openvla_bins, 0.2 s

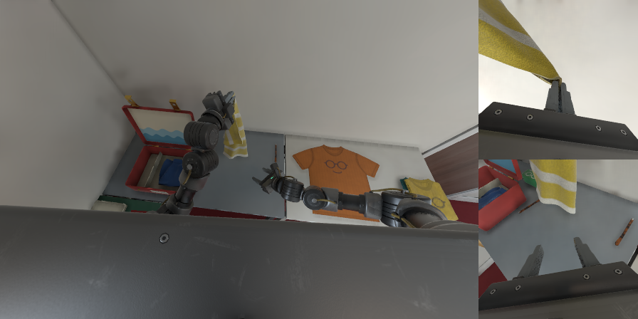R 101 75 785, -48 -20 85, 74 -62 27, 60. L -29 -221 556, 35 -74 57, -35 -67 -66, 3. Base. Head 3 61. Camera 862, 0 -48 -88

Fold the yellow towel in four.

128 128 128 128 128 128 139 128 128 128 128 128 128 2 128 128 128 128 128
